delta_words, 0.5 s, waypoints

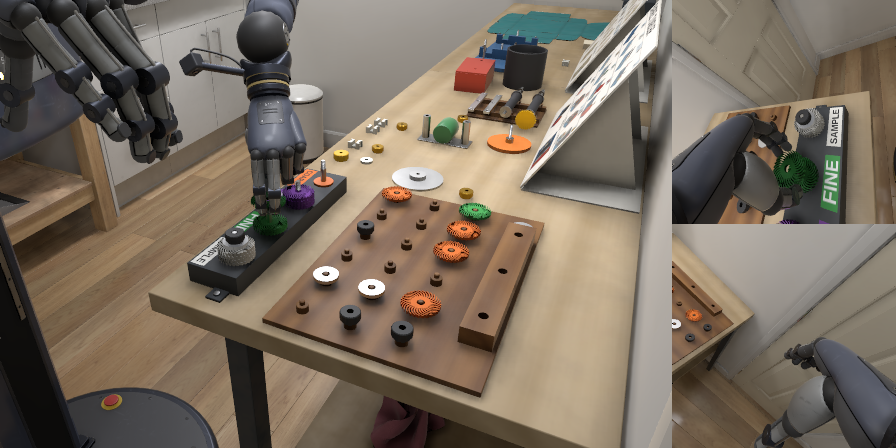R -169 140 369, 0 100 0, 96 0 -27, 96, tips 15 -12 123, 21 106 124, 4 106 125, -13 107 122, -28 104 102. L -100 386 722, 0 100 0, -17 0 98, 43, tips 14 -16 124, 24 -74 125, 7 -74 126, -10 -43 56, -22 -42 51. Base. Camera 472, 0 51 86, 100 1 0

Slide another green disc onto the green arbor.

R right 0 L down 16 close 15t501490499i500505500m500505499r500500500l500500500 B500500500
